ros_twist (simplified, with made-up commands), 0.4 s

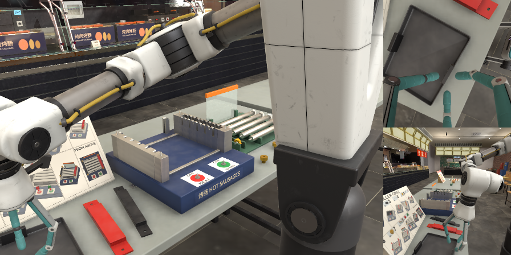R 466 208 876, 17 -6 -98, -94 30 -18, 37, tips 0 -25 200, 21 12 199, -21 12 199. Base. Camera -98 399 1326, 58 -73 -37, -78 -62 -2

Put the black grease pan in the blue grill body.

twist: {linear: {x: 0.003, y: 0.006, z: -0.024}, angular: {x: -0.01, y: -0.02, z: 0.03}}
gripper: {position: 0.037}
thumb: {thumb_x: 0.000, thumb_y: 0.000, thumb_z: 0.000}
index: {index_x: 0.000, index_y: 0.000, index_z: 0.000}
middle: {middle_x: 0.000, middle_y: 0.000, middle_z: 0.000}
cmd_vel: {linear: {x: 0.000, y: 0.000}, angular: {z: 0.000}}
